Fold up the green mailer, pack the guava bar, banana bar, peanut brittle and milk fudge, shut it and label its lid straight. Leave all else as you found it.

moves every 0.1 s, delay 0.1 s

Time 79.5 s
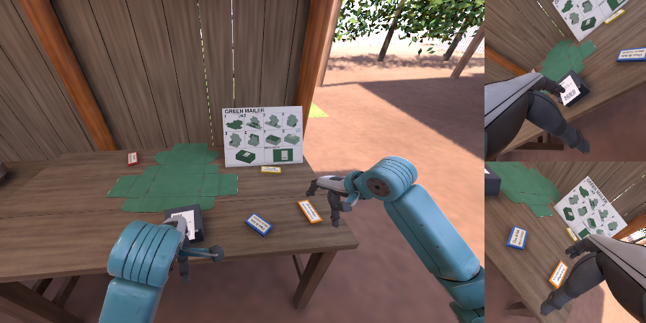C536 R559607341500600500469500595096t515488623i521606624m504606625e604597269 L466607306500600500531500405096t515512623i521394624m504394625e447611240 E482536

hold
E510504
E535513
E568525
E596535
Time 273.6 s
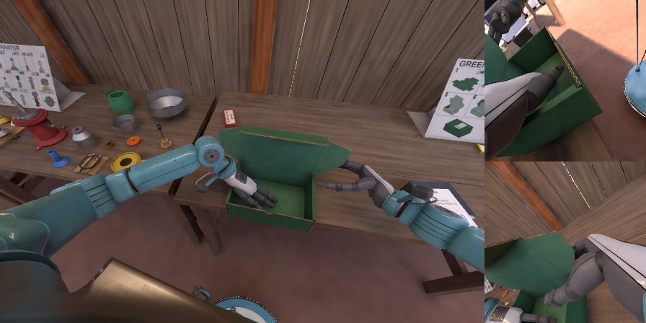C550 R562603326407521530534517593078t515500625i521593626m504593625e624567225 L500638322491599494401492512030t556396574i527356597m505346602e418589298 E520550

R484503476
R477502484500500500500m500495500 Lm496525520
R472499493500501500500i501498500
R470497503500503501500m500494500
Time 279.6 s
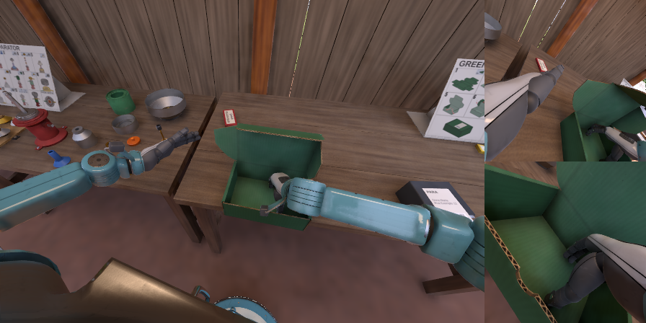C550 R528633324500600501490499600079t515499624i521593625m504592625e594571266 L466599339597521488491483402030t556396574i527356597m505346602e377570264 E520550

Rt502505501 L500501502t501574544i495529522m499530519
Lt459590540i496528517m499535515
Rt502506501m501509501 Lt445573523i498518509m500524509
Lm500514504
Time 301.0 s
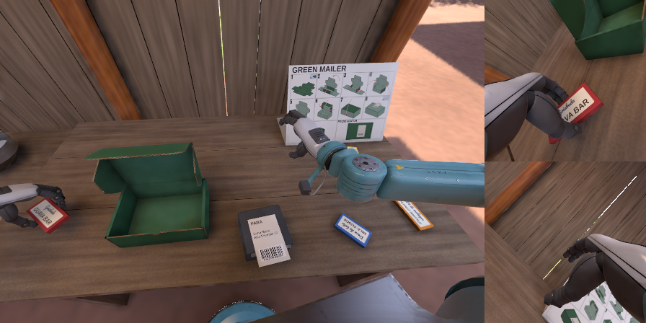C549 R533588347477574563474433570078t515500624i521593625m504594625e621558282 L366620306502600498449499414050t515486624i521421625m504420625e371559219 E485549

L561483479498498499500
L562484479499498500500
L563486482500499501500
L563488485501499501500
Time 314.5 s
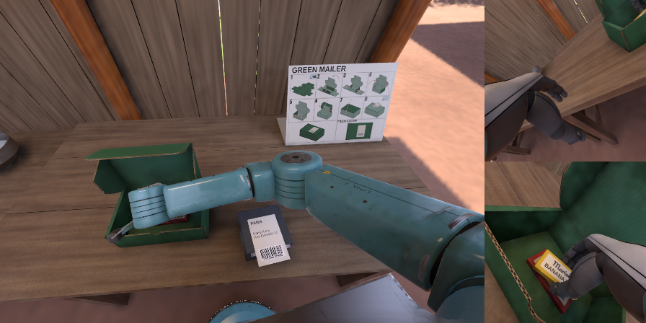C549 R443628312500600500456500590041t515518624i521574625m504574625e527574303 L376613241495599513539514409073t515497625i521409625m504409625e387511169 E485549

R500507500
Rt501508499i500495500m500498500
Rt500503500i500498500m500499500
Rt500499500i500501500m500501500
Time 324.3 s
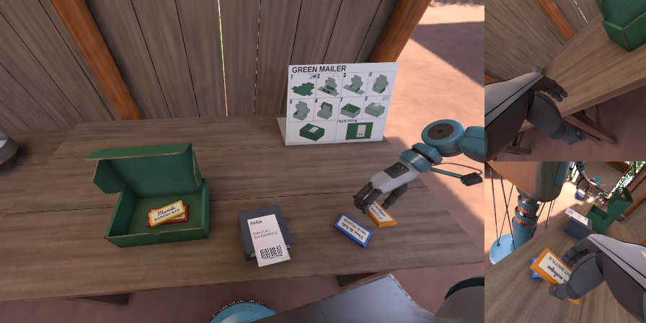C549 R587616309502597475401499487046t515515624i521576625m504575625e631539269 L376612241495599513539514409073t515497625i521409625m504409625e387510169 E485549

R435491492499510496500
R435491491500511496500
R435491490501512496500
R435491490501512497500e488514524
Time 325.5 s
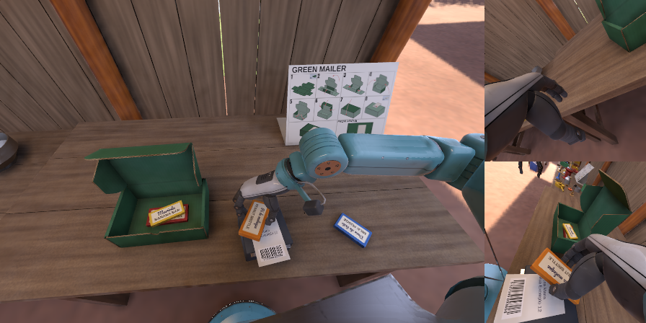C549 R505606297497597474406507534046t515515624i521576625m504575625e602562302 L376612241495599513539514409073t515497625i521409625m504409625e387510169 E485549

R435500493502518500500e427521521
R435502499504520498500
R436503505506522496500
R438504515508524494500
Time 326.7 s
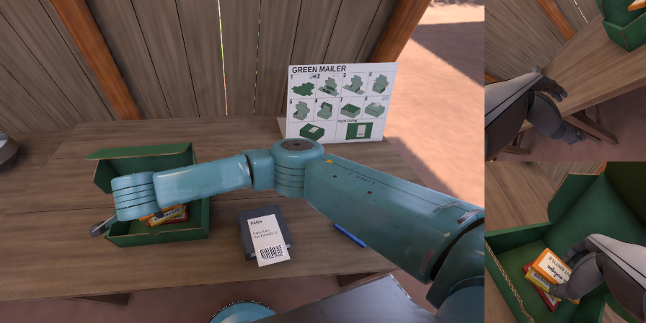C549 R443617311500600500457500590046t515515624i521576625m504575625e526568305 L376612241495599513539514409073t515497625i521409625m504409625e387510169 E485549

R501516501
R501512501
R500511500
R500507500
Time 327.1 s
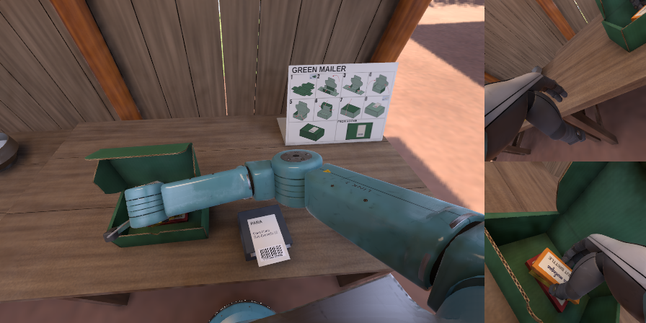C549 R443625312500600500457500590046t515515624i521576625m504575625e527573303 L376613241495599513539514409073t515497625i521409625m504409625e387511169 E485549

Rt500509499i500496500m500496499
Rt500503500i500499500m500499500
Rt500499500i500501500m500501500
Rt500499500i500501500m500501500
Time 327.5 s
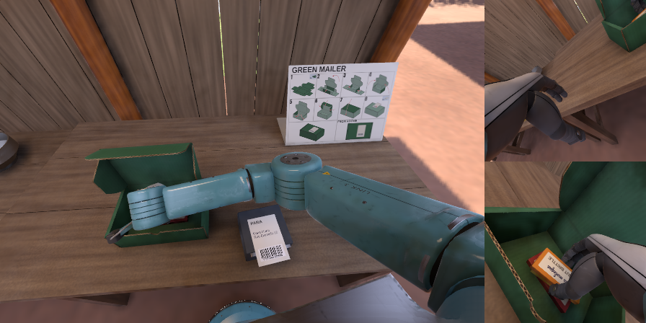C549 R443627312500600500457500590046t515515624i521576625m504576625e527574302 L376613241495599513539514409073t515497625i521409625m504409625e387510169 E485549

R500500500t500498500i500502500m500502500
Rt500498500i500502500m500502500
Rt500495500i500506500m500507500
Rt500492500i500510500m500510500
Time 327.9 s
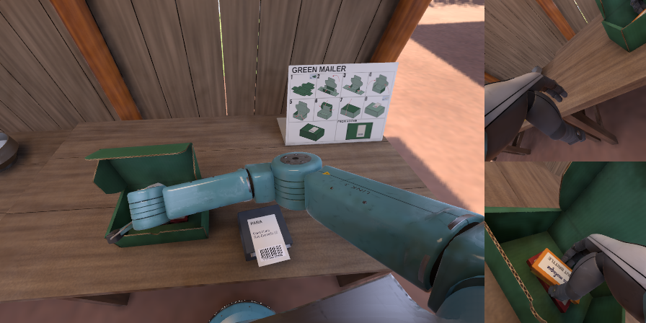C549 R443627312500600500457500590051t515512625i521578625m504578625e527574302 L376613241495599513539514409073t515497625i521409625m504409625e387511169 E485549

hold
Rt500496500
hold
hold
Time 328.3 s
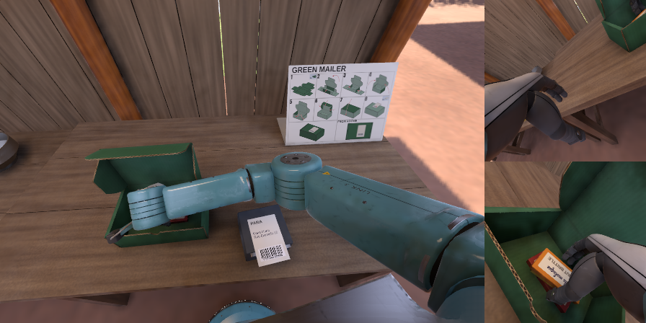C549 R443627312500600500457500590068t515505625i521588625m504588625e527574302 L376613241495599513539514409073t515497625i521409625m504409625e387510169 E485549

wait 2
R500483499
R500465499
R500457498
R504460494500498499500t500497500i500504500m500504500e501477512
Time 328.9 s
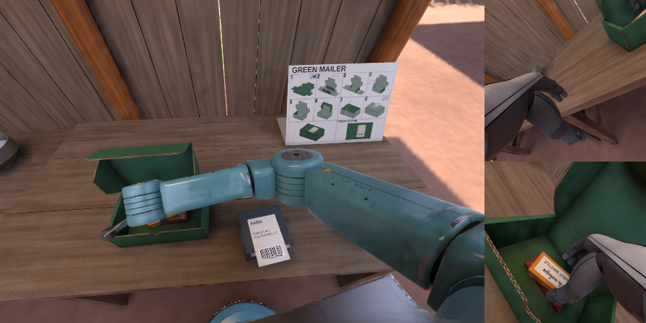C549 R443620311500600500457500590068t515505625i521588625m504588625e527572304 L376613241495599513539514409073t515497625i521409625m504409625e387510169 E485549

R524474486498484498500t500495500i500506500m500506500e525482521
R545489480496469497500e554492526
R557497477495462497500e568496522
R559498477494462496500e569493516
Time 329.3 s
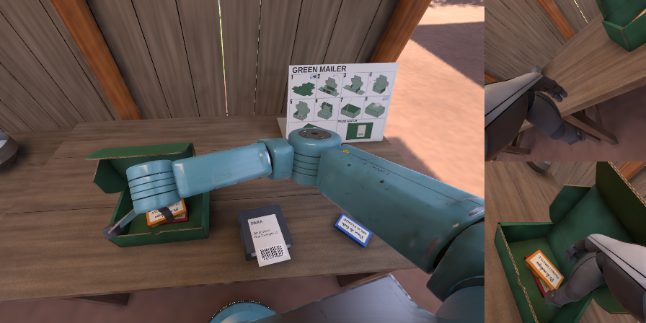C549 R453608306502600498438503578077t515501625i521593625m504593626e537565311 L376612241495599513539514409073t515497625i521409625m504409625e387510169 E485549

R560499480493464495500e566489509
R560500485492467494500
R561500491492472494500
R562500495492477494500
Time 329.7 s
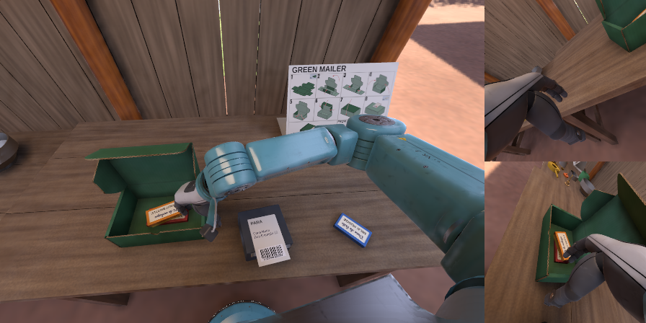C549 R478607298511599493408513536079t515500625i521594625m504594625e565561316 L376612241495599513539514409073t515497625i521409625m504409625e387510169 E485549

R562501500492482495500
R563502504492485497500
R563503506494486499500
R563503506495486501500
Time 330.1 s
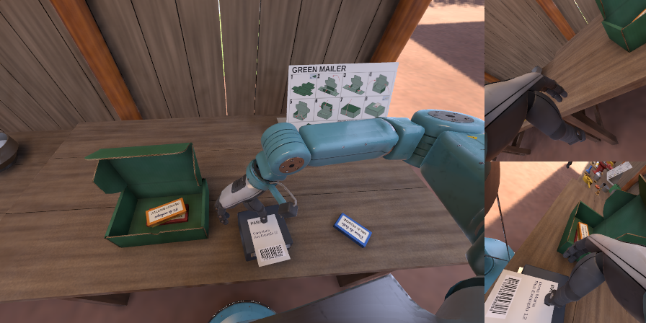C549 R505607297520597487403521508079t515500625i521594625m504594625e591556311 L376612241495599513539514409073t515497625i521409625m504409625e387510169 E485549

R562503505496485503500
R560503505498484505500
R556505504499483506500
R553508503500481507500
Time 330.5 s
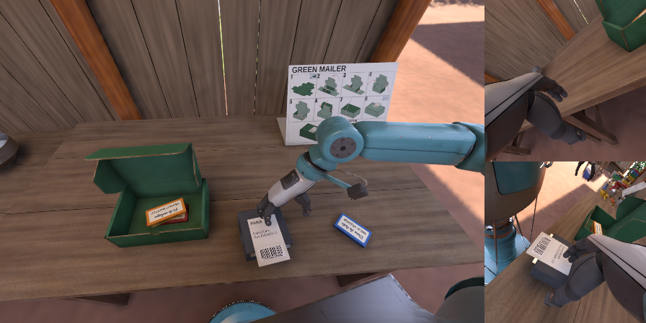C549 R528608299519597486402517488079t515500625i521594625m504594625e614551295 L376612241495599513539514409073t515497625i521409625m504409625e387510169 E485549

R553512503502479508500
R556515503503477509500
R558519502503476509500
R559523501503476508500
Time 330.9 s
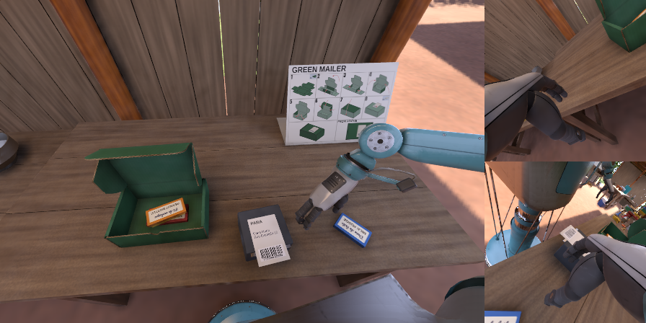C549 R554613301509599492410505457079t515500625i521594625m504594625e626545279 L376612241495599513539514409073t515497625i521409625m504409625e387510169 E485549

R558525500504477506500
R554524500505479504500
R534515500503487502500
R512505500
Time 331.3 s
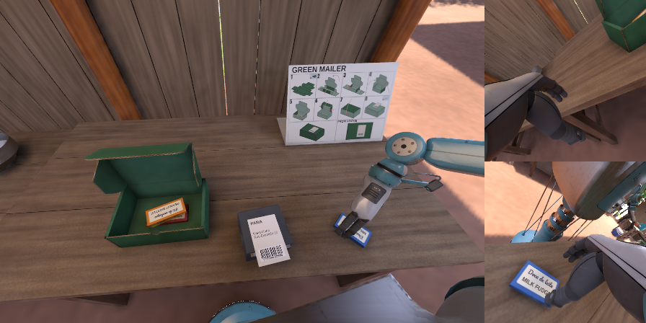C549 R578623301500600499428500431079t515500625i521594625m504594625e629542272 L376612241495599513539514409073t515497625i521409625m504409625e387510169 E485549

hold
hold
hold
R500510500500499500500
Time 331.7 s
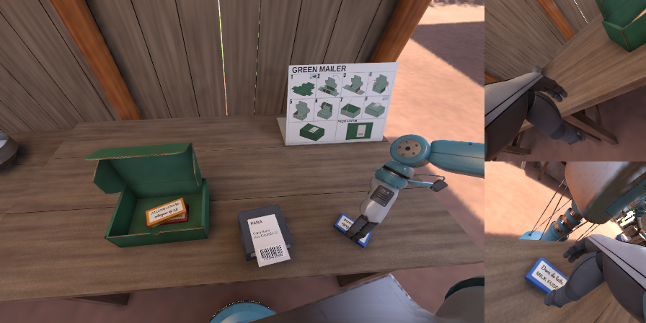C549 R581624301500600500431500428079t515500625i521594625m504594625e630542271 L376612241495599513539514409073t515497625i521409625m504409625e387510169 E485549

R501520499
R501524498
R501522499501500500500
R500514500
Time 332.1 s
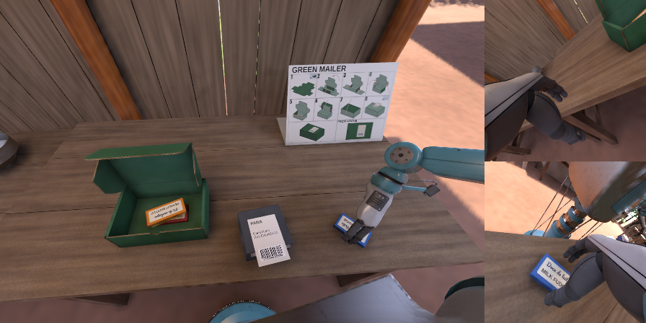C549 R581629301500600499431500427079t515500625i521594625m504594625e629544273 L376612241495599513539514409073t515497625i521409625m504409625e387510169 E485549

R500505500
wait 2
Rt500505500i500495500m500494500
Rt500510500i500489500m500489500
Rt500511500i500488500m500488500
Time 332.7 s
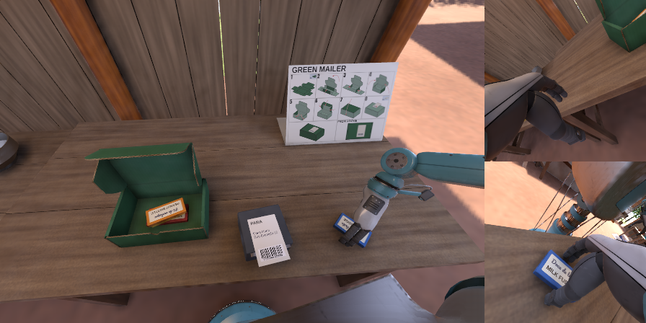C549 R581634301499600500431500427079t515500625i521594625m504593625e628546274 L376612241495599513539514409073t515497625i521409625m504409625e387510169 E485549

Rt500511500i500488500m500488500
Rt500510500i500495500m500495500
Rt500509500i500495500m500495500
Rt500499500i500499500m500499500
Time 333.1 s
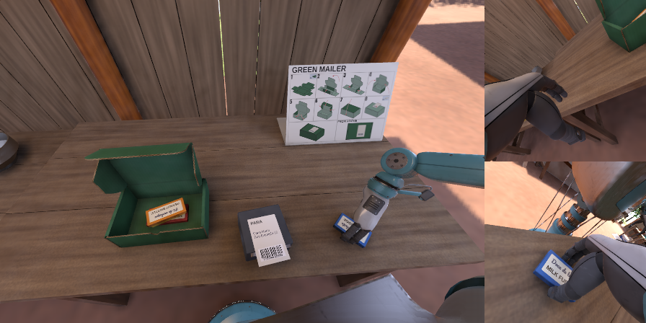C549 R581634301500600500431500427055t515510625i521581626m504580625e628546274 L376612241495599513539514409073t515497625i521409625m504409625e387510169 E485549

Rt501502500i500496500m500498500
Rt501506499i499494499m500497499
Rt501509499i499493499
Rm500497499
Rt500511499i500492500m500495500
R500494500
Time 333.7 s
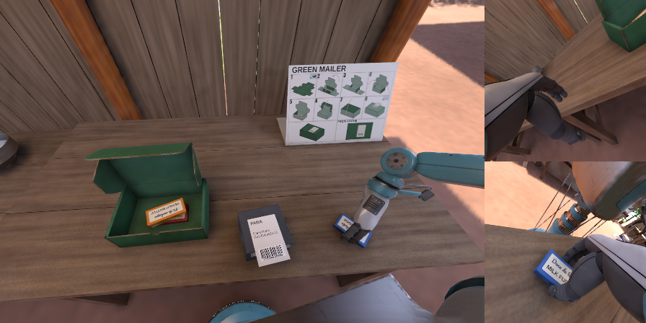C549 R581634301500600500431500427051t515513624i521578625m504579625e628546274 L376612241495599513539514409073t515497625i521409625m504409625e387510169 E485549

R500483500i500492499
R500473500
R500470500
R500476500
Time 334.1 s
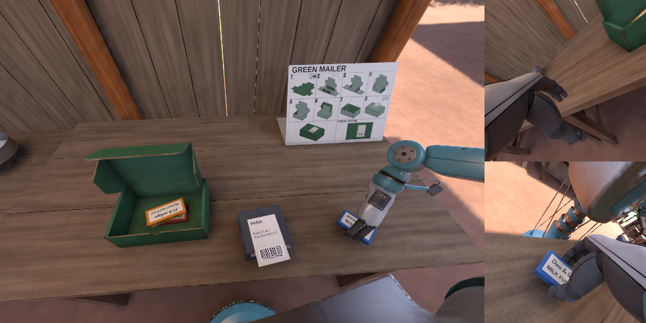C549 R581626301500600500431500427050t515513624i521577625m504578625e629543272 L376612241495599513539514409073t515497625i521409625m504409625e387510169 E485549

R500488500
hold
hold
R475494500495510497500
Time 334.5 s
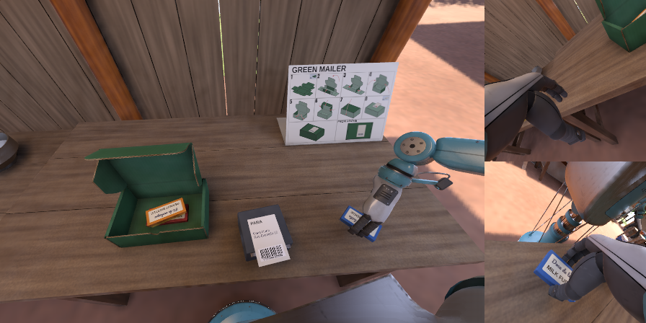C549 R581622301500600500431500427050t515513624i521577625m504578625e630541270 L376612241495599513539514409073t515497625i521409625m504409625e387510169 E485549

R449488499491520495500
R438485500492526493500
R439485499494527493500e489507522
R440484500497528494500e488505522
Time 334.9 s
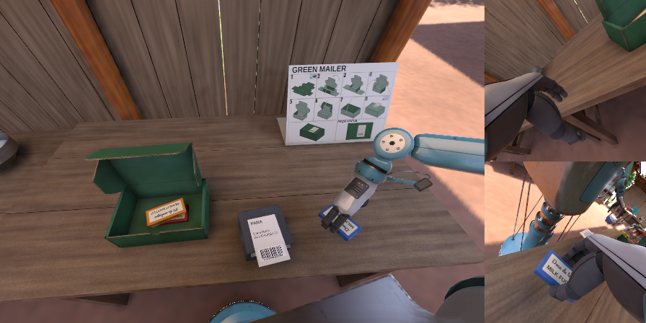C549 R562617300507599489413501450050t515513624i521577625m504578625e628544276 L376612241495599513539514409073t515497625i521409625m504409625e387510169 E485549

R442483501499528494500
R444484500501526496500
R445486500503525497500
R443488500504523499500
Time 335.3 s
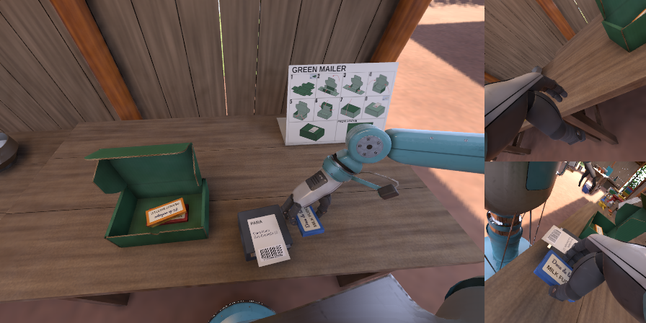C549 R537610300510598486401508486050t515513624i521577625m504578625e622547285 L376612241495599513539514409073t515497625i521409625m504409625e387510169 E485549

R441490499504521501500
R440493497503518502500
R439496496502516504500
R438498495501513505500e449520531
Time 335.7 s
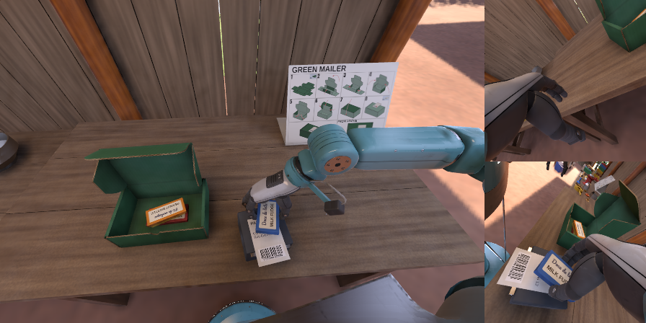C549 R512607299506599488401508515050t515513624i521577625m504578625e608553300 L376612241495599513539514409073t515497625i521409625m504409625e387510169 E485549

R439500495500512505500e444521526
R439501496499512504500e441521521
R438502497499514503500e437521516
R438503501500518501500e433519510
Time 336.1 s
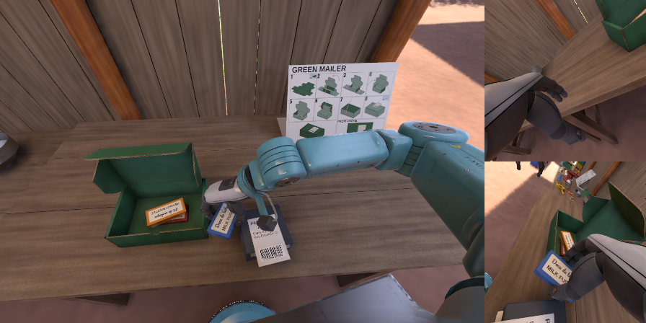C549 R486607297498599487405502532050t515513624i521577625m504578625e585562311 L376612241495599513539514409073t515497625i521409625m504409625e387510169 E485549

R439504506501523499500e429516504
R440503514503528497500e426510498
R442503521505533496500e422505492
R444503527507538495500e420498485
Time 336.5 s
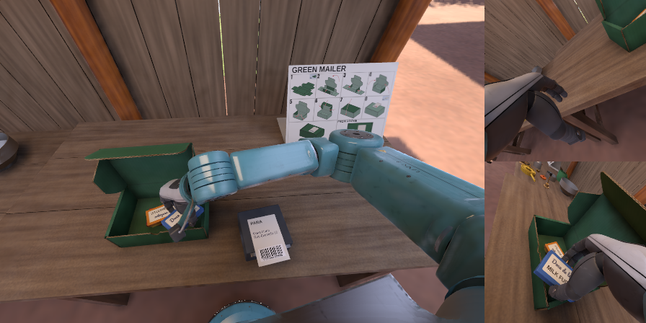C549 R460608301496599490423503563050t515513624i521577625m504578625e555568313 L376613241495599513539514409073t515497625i521409625m504409625e387510169 E485549

R450506529508538494500e423485482
R469520522506525496500e452490484
R489535514e484510487
R501533507501502500500e500518491
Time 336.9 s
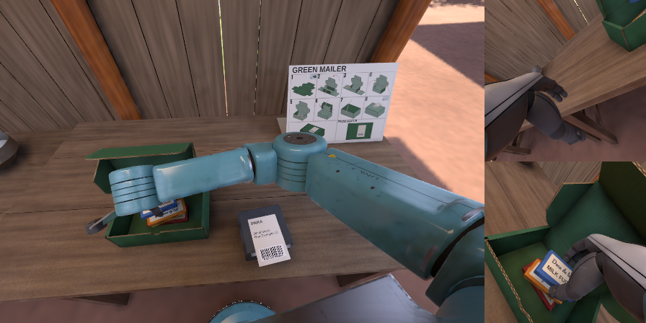C549 R443613311500600499456501590050t515513624i521577625m504578625e527565307 L377613241495599513539514409073t515497625i521409625m504409625e387510170 E485549

R503522503
R501514501
R501512500
R501507501m500495499
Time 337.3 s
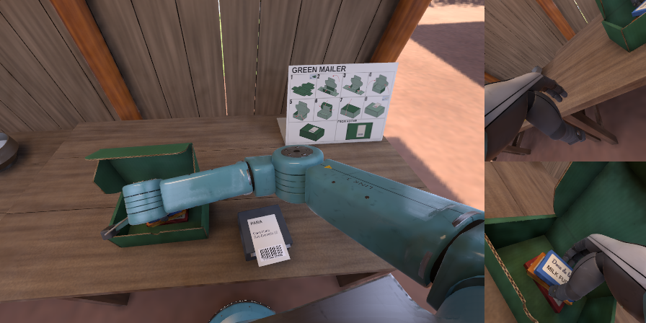C549 R443622312500600500456500590050t515513624i521577625m504578625e527571304 L376613241495599513539514409073t515497625i521409625m504409625e387511169 E485549

Rt500508500i500495500m500496499
R500501500t500503500i500498500m500499500
Rt500499500i500501500m500501500
Rt500499500i500502500m500502500
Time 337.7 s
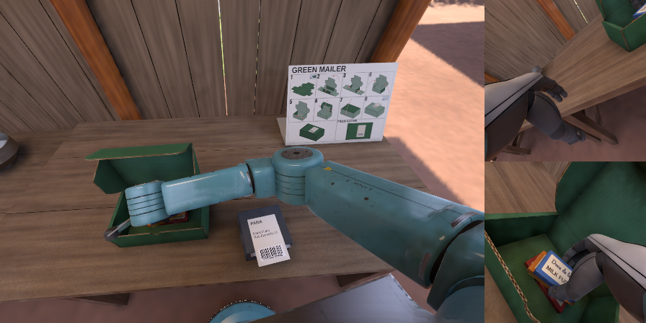C549 R443624312500600500456500590051t514512625i521577625m504578625e527572304 L376613241495599513539514409073t515497625i521409625m504409625e387511169 E485549

Rt500499500i500502500m500502500
Rt500498500i500502500m500503500
Rt500495500i500506500m500507500
Rt501491500i500511500m500511500
Rt501494500
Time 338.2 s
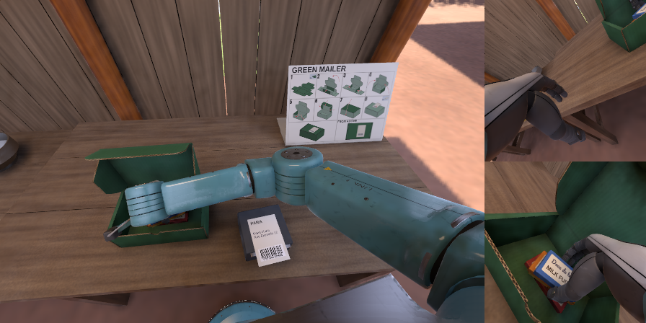C549 R443624312500600500456500590061t514508625i521583626m504584626e527572304 L376613241495599513539514409073t515497625i521409625m504409625e387511169 E485549

hold
hold
hold
R500485500 L503493525510500498500
R500470499 L507486549519501495500
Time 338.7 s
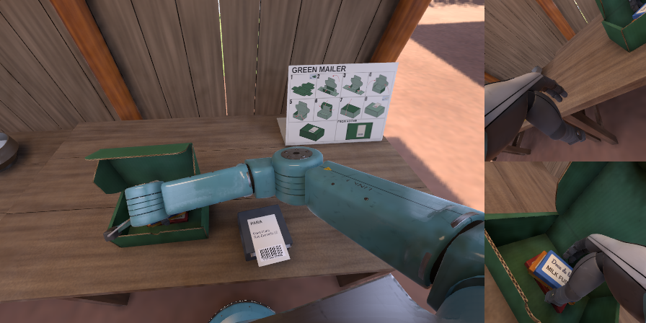C549 R443624312500600500456500590073t515503625i521591625m504591625e527572304 L376613241495599513539514409073t515497625i521409625m504409625e387511169 E485549

R500464497 L511482559522502493500
R502467495500499502500 L515482558519502493500
R511477492499491515500e535501516 L520481555515503493500
R522489489497482528500e571517518 L522480551511503492500
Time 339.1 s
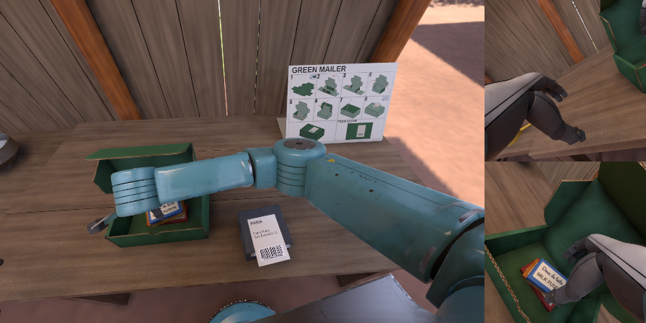C549 R444610311498600500456499590073t515503625i521591625m504591625e527567306 L381606264504592540540535415073t515497625i521409625m504409625e382524170 E485549

R525487483492484524500e565515512 L525477550506503492500
R518477478488493509500e531499507 L527473550502504493500
R500475478495505490500e473480503 L524472545499504494500
R483478480507516473500e421452495 L520471539496503495500
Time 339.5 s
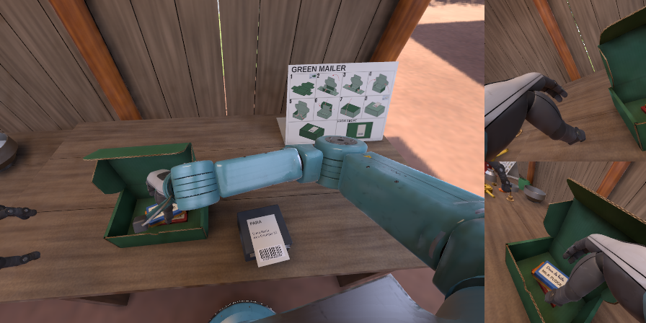C549 R451603303471595488442493581073t515503625i521591625m504591625e548570312 L391595286516586548539539417073t515497625i521409625m504409625e374529182 E485549

R481483485511516473500e420447489 L519469534495503496500
R490490493508509486500e458468490 L519466530494503497500
R499498500502503496500 L525462530492502498500
L533457531489502499500
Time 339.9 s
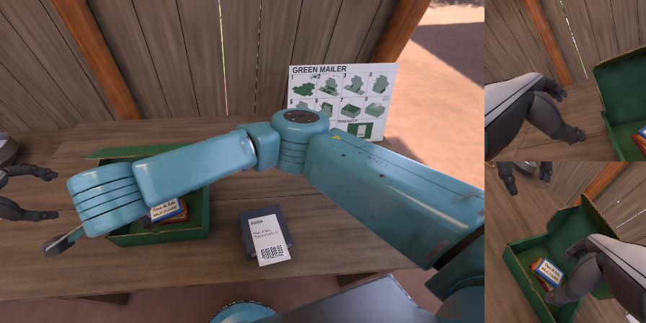C549 R447596298499600499456500590073t515503625i521591625m504591625e524554309 L400585300522588542538532413073t515497625i521409625m504409625e370534195 E485549

L538458532488502500500
L543463533490500501500
L548471537492498501500e520515595
R501500500 L550480540494496501500
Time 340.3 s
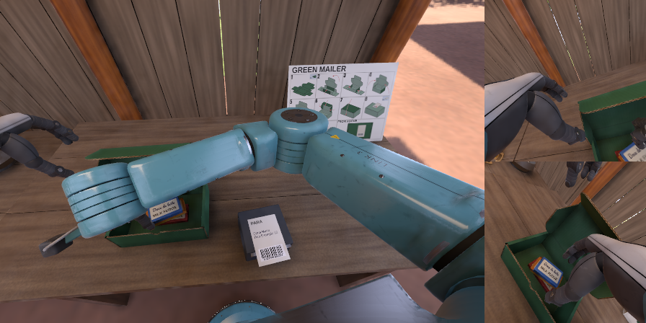C549 R447596298500600500457500590073t515503625i521591625m504591625e523554309 L416566314524593526536517408073t515497625i521409625m504409625e369549224 E485549

L550488542496495501500
L551495544498494500500
L551500545499493499500
L551502544501492498500
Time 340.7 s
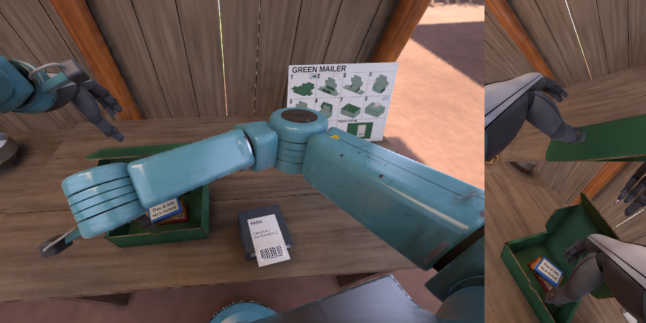C549 R447596298500600500457500590073t515503625i521591625m504591625e523554309 L436559332522595521542510410073t515497625i521409625m504409625e384549259 E485549

L550504544502491497500e549495541
L550505543503491497500e552494536
L541504535503493497500e544496526
L522502519
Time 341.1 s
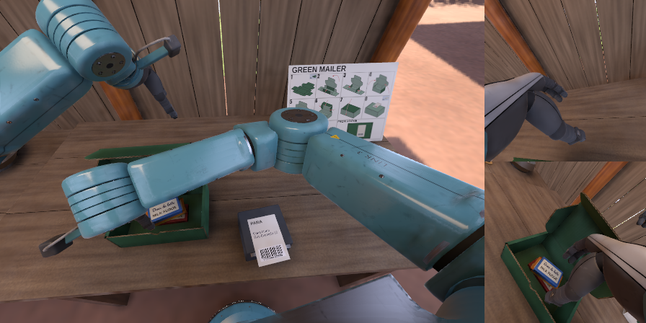C549 R447596298500600500457500590073t515503625i521591625m504591625e523554309 L458561351522594525554509416073t515497625i521409625m504409625e406547278 E485549

L505501505502499499500
L499501500
hold
R501499500 L500500500
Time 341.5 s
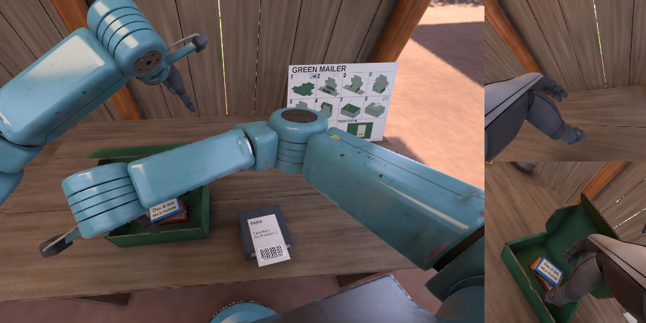C549 R447596298500600500457500590073t515503625i521591625m504591625e523554309 L463561355523593527556510418073t515497625i521409625m504409625e412547281 E485549

R500494500501500500500e501512494 L500495499e500494499
R499486499e501521485 L500486499e501485497
R500480499e500521478 L500478499e503478495
R501479499e500517475 L500478499e503477495
